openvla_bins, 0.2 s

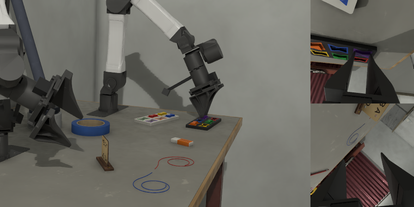R -178 55 1107, 85 47 23, 23 -73 64, 75. L 157 33 1717, 39 92 -1, 42 -17 89, 29. Camera 405, 4 -98 -21

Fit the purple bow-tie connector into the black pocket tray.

128 128 128 128 128 128 255 128 128 128 128 128 128 149
